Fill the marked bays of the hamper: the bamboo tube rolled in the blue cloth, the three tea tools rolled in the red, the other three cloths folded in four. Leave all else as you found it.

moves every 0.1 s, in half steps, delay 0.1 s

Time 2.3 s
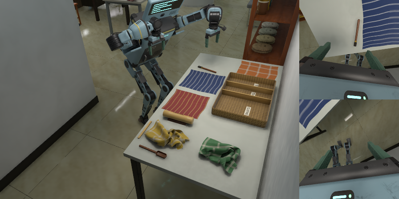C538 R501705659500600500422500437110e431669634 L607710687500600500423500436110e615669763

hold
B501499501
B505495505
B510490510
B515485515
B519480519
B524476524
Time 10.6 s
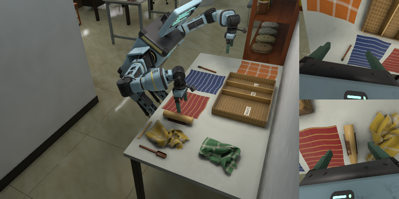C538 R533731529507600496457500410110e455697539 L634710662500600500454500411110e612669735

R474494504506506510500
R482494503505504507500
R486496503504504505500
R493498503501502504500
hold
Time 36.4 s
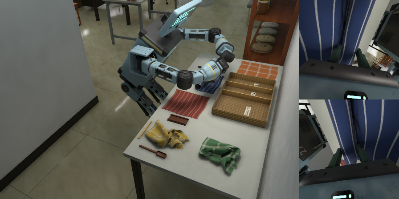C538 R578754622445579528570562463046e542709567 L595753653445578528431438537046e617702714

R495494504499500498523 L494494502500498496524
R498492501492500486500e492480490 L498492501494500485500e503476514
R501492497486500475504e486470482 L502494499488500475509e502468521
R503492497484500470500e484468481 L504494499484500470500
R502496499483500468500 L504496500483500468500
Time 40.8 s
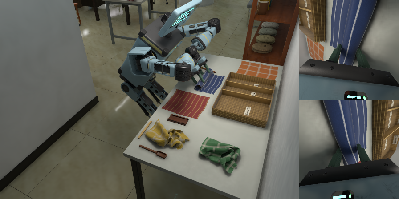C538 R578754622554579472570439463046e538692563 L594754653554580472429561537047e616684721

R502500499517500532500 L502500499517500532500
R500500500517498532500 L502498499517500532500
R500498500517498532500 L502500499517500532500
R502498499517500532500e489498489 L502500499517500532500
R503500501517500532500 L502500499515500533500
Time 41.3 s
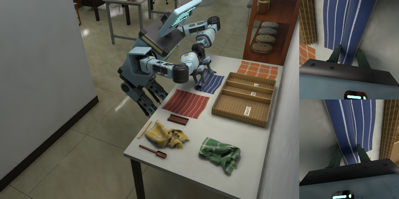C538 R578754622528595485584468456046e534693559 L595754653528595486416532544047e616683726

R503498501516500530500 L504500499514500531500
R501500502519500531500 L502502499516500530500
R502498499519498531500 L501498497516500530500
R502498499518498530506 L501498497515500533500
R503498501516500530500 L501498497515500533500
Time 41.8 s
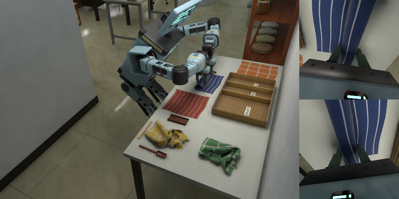C538 R579754622499600501589501454046e534696559 L595754653499600500411499546046e617687726

R503498501517500532500 L502500499516500530500
R503498501517500532500 L502500499516500530500
R502500499516498530500 L501500497516500530500
R502500499516498530500e517514515 L503500497516500530500
R503500501517500532500 L502500499516500530500e498518468
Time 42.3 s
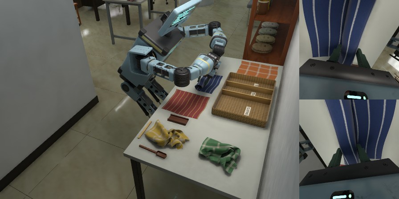C538 R579754621471594515584533456046e538701562 L596753652470594515417467544046e617694720

R503500501517500532506 L502500499516500530500
R500500500518500530500 L504500499516500530500
R500502500515500528500 L502504499515500528500
R500502500510498520506 L502502499509498518500
hold
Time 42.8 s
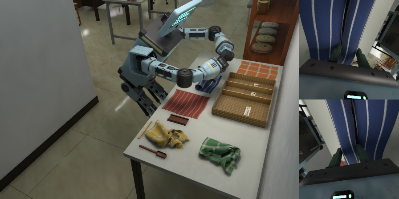C538 R580754621447580528570560463045e543706568 L596754652446579528430439537046e617700713

L500502500500500500506
L500502500501500497500
hold
hold
R496498501500500500521 L498496501499500498520
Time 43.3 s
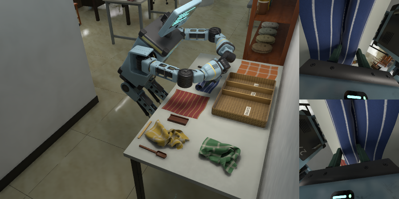C538 R580754621445579529570562463045e543707568 L596753652445578529431438537046e616700712

R494494502499500498524 L494492502499500496524
R498490501495500487500 L496490501492498486500
R502490499488500475505 L502492499488498475504
R502492499484500470500 L504492499484500470500e502460527
R501494497483500468503 L504494499483500468500e501464525
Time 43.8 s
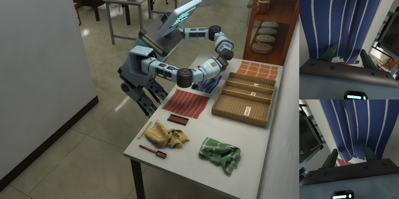C538 R579752621456587524577550460073e540703564 L596752652455586523423450540073e617694717

R503496497483500468500e482468481 L504494499483500468500
R504496499483500468500 L502494499483500468504
R502496499484500470500 L502494499483500468500
R497498499482500470500 L500498500483500468500
R497496499481500469500 L500496500483500468500
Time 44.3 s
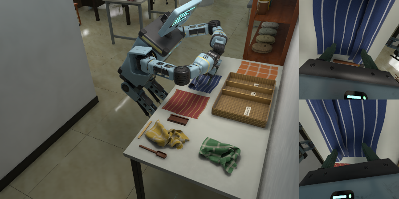C538 R580751621483598509587519454076e536696560 L597750652483598509413481545077e617687724

R498498501483500468500 L498498501484500470500
R500502500484500470500 L498506501484500470500
R502510499484500470500e494482496 L500512500483500468500e495478510
R503516497481500469500 L502518499483500466500e495482504
R504524494481500467497 L504526499484498465496
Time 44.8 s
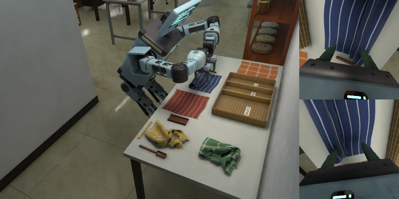C538 R579747622511599495588488454076e533689559 L596747652511599494412512546077e616680728

R506532493480500465500 L507534497482498464500
R508540493480502465500 L511540496482498464500
R508548493478502466500 L509548496482498464500
R507504497501500502500 L507504497501500502500
R507492497505500509496 L507494497504500509500
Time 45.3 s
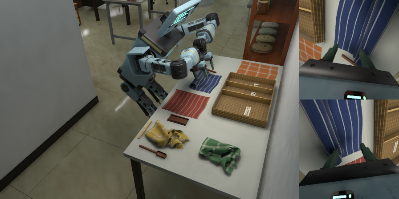C538 R579749622535592481582461458073e533688559 L595749653535592482419539544073e615678727

L505480496497500499496
R496500501
hold
hold
hold
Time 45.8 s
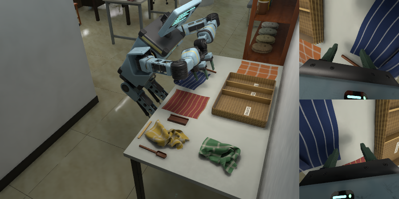C538 R580746621532593484583464457068e533686559 L597745652531593483417536544069e615677728

hold
hold
hold
hold
hold
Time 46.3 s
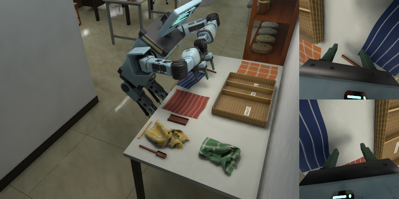C538 R580745621532593484583464457068e533686559 L597745652532593483417536544069e615677728

hold
hold
hold
hold
hold
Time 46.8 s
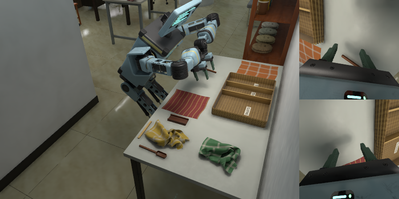C538 R580745621532593484583464457068e533686559 L597745652532593483417536544069e615677728

hold
hold
hold
hold
hold
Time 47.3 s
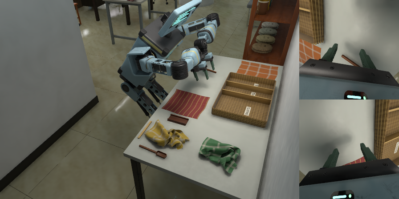C538 R580745621532593484583464457068e533686559 L597745652532593483417536544069e615677728

hold
hold
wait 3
B496500500
B488500500
L498498501 B477500500
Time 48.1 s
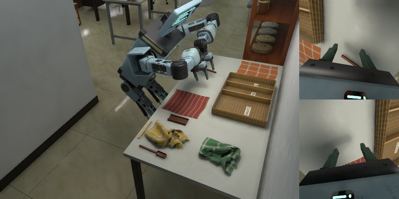C538 R579746622532593484583464457068e531686560 L596746652531593483417536544069e613677729

B465500500
B455500500
B447500500
B441500500
B436500500
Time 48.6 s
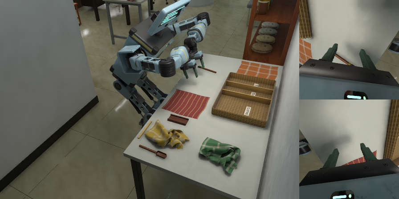C538 R557746633532593484583464457068e509686571 L574745664531593483417536544069e591677740

B433500500
B432500500
B433500500
B437500500
B442500500
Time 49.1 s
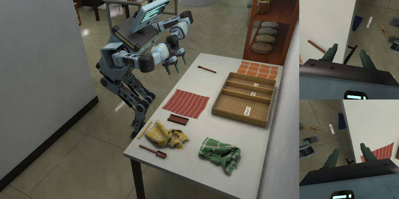C538 R525745650532593484582464457068e478686588 L542745681532593483418536544069e560677757

B449500500
B457500500
B466500500
B477500500
B488500500
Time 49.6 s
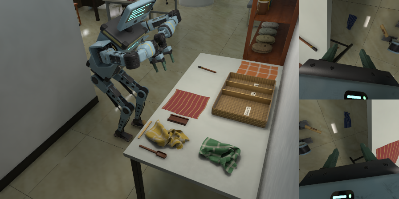C538 R506745660533593483582464457068e459686598 L522745691532593483418536544069e541677767

hold
hold
hold
hold
hold
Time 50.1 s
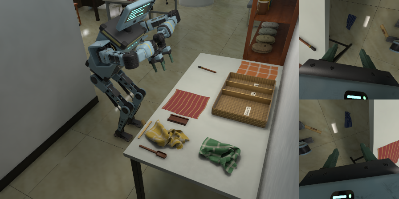C538 R506746660532593484583464457068e458686598 L522745691532593483417536544069e540677767

hold
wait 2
R500506500e503518497 L500506500e504520500
R500518500e505542496 L500518500e511546500
R500530500e509560495 L500530500e514564499
R500538500e509566495 L502536499e514572499
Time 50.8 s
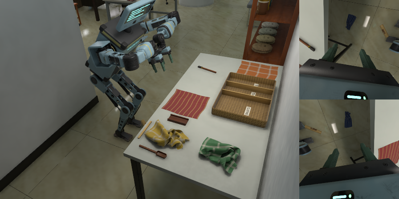C538 R505748660532593484583464457068e459694597 L522748691531593483417536544069e542685767

R500546500501500502500e511572496 L500546500e514578497
R500554500e511578496 L500554500501500502500e516582496
R500554500e512576498 L502554499e513578495
R501546502e512566498 L502546499e511568496
R500540500e512558498 L500540500e510564494
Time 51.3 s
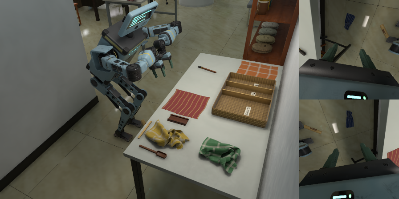C538 R506761660531594484583465456068e462713596 L522761691531594483417535544069e545706766

R500542500e512560498 L500542500e510564494
R502544499e512562498 L500544500e512564493
R502546499e514564497 L500546500e512566491
R500546500e514564497 L500546500e512566491
R498546501e514564499 L500546500e512566491
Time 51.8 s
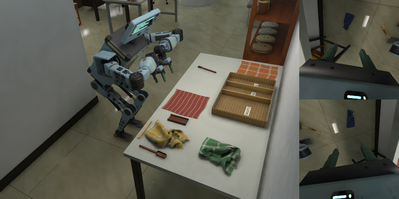C538 R506773660531594484583465456068e465730595 L522773691531594483417535544069e549723764

R500544500e514562499 L500544500e511566489
R500544500e514560499 L500544500e511564489
R501540502e517558500 L500540500e511560489
R501538502e517556500 L500538500e513558489
R500540500e517560500 L500540500e512562487
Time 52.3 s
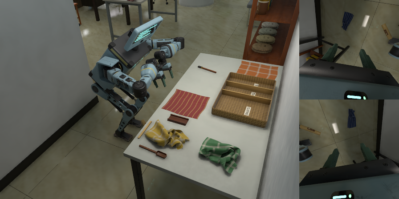C538 R506785660532594484583465456068e469746595 L522784691531594483417535544069e552740762

R499542498e517562500 L500544500e512564487
R500544500e517562500 L500544500e511566485
R500542500500498500500e518560502 L500542500e511566485
R500540500e519562504 L500540500e511566483
R500534500e521558505 L500534500499500498500e511560483
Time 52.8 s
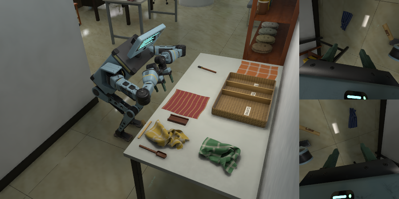C538 R506796660532594484583465456068e474763595 L522796691531594483417535544069e555758758

R498526501497500499500e519548505 L498526501e509552484
R498514501e513534506 L498514501e506538487
Re506518504 Le502522493
L500502500
hold
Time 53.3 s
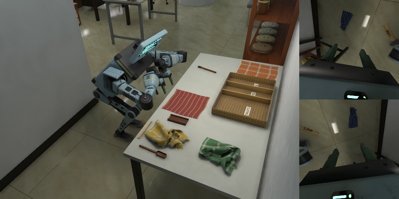C538 R505800660532593483583464457068e477770596 L522800691531593483417536544069e556766755

hold
hold
R499524498503492503500e485502484
R497548497507484508500e471500470
R495558498510480509500e467492466
R494560500509480507503e469500471
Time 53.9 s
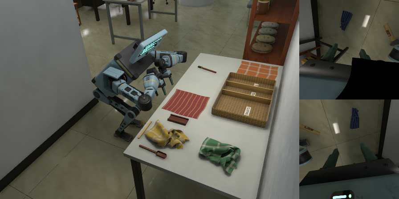C538 R505807660530595489587468462068e472770591 L522800691531593483417536544069e556766755

R490564502507478508500
R487568505508478510500
R484574508508480510500
R480578510507480508500
R475582514507480508500
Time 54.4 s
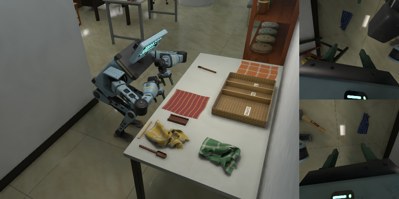C538 R502825661523597501595477478071e465780587 L522800691531593483417536544069e556766755

R470586518509480507503e473544498
R467590521509480507500
R464592525507480508500
R460594530507480508500
R457594534507480508503
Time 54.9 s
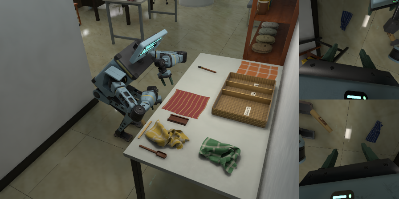C538 R493849667515598511599485495074e459793588 L522800691531593483417536544069e556766755

R454594535508480510500
R454592537508480510500e488544520
R455590539507480508500e492542523
R457586538507478508503e491542527
R457582538507478508500e492540529
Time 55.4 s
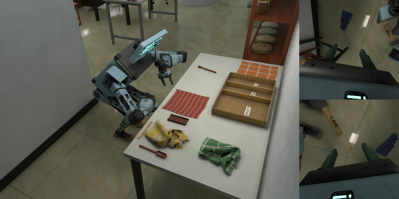C538 R481873677504598520599493514080e455806595 L522800691531593483417536544069e556766755

R460578535507480508500e496536527
R466574533509480507500e498534529
R469570531507480508500e501530530
R473564530507482508500e504526533
R476562527507484508504
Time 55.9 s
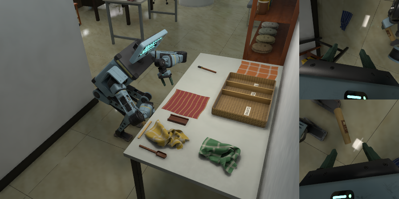C538 R471893687492596527595499532080e455814603 L522800691531593483417536544069e556766755

R481558522504490505500
R485554521501496502505
R488552520
R489548517
R494528511
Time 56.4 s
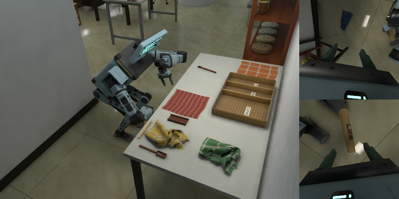C538 R466909693487595528592501538085e454822611 L522800691531593483417536544069e556766755

R499510503
hold
hold
R497528508500500500494
R495558515
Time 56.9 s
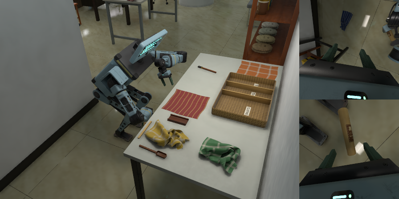C538 R466911694488595528593501538085e453823613 L522800691531593483417536544069e556766755

R492570518502500499493
R493566516501500497494
R495556515e496520540
R497546514
R497540510
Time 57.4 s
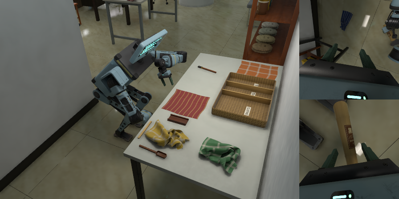C538 R464928698488595529592500538073e452830624 L522800691531593483417536544069e556766755

R495538510
R498522507
R499508503
hold
R500500500500500500493
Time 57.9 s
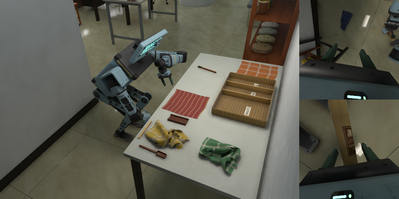C538 R463935700488595529592500538073e450832629 L522800691531593483417536544069e556766755

hold
R500500500500500500493
hold
R500500500500500500493
hold
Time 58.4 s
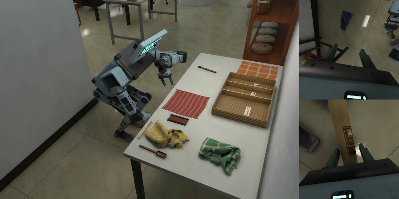C538 R463935700488595529592500538053e450832629 L522800691531593483417536544069e556766755

R500500500500500500493
hold
R500500500500500500493
hold
hold
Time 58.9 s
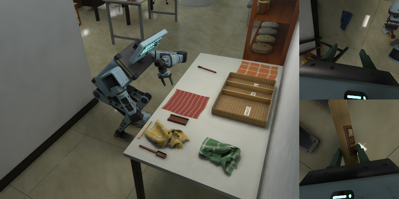C538 R463935700488595529592500538044e450832629 L522800691531593483417536544069e556766755

hold
R502482495500500500493 L502520510496488501496e501500514
R504464488500500500504 L505540519493474505500e503500529
R504454481 L507550523490470506500e503494540
R500454478 L506552526490470506500e501492540
R499452475 L506556528490468506500e498510539
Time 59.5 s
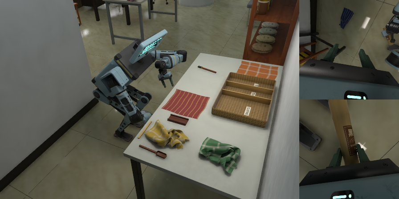C538 R464927697488595529592500538044e451828621 L523809695531593483410535527065e557766763

R497450469 L506562528490468506496e496534538
R494448462497504503500 L507570529490470506500
R492448456495510504500 L507576529491470505500
R489446450495512504500 L510582531491470505500
R485446444493512505500 L510588531489470504500
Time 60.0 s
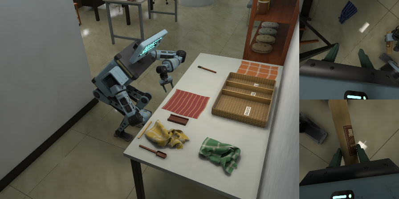C538 R463914687488596527594502534044e449821606 L525827702531594484405531497061e554778774

R484446437493514503500 L508594531489470504500e475552552
R481448434493514503500 L508598531491470505497e474546549
R479450429493512505500 L509600529491470505500e471548546
R476452428493512505500 L508602527490470506500e469548542
R475454426493514505500 L506602526490470506500e469546536
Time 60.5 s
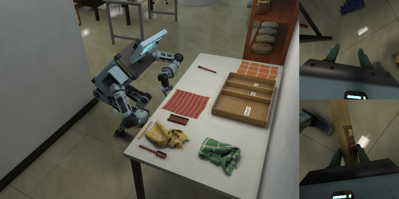C538 R458900669488597522597507522044e440811590 L527853710531594484409525467058e547792787

R475458426493514505500 L508602525489470504497e469542529
R474460428493514505500 L506600521489470504500e470540522
R474464433491514504500 L505594518490470506500e472538515
R477468434491514504500 L504588516490470506500e473538508
R478472438493514505500 L505582513491470504500e474536506
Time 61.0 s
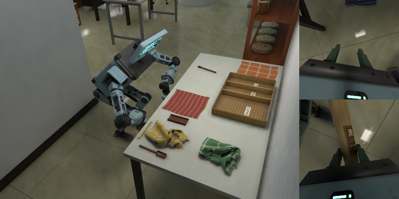C538 R451889650488598516599511508044e427798578 L529880716530594484421516441055e539802792

R479474441493514505500 L504576511491470505500e475534501
R480476448493512503500 L503570507490470506496e475532501
R481478452493512503500 L505564507489470504500e477530501
R483480455493514505500 L502560506489470504500
R486482458493514505500 L502554506490470506500
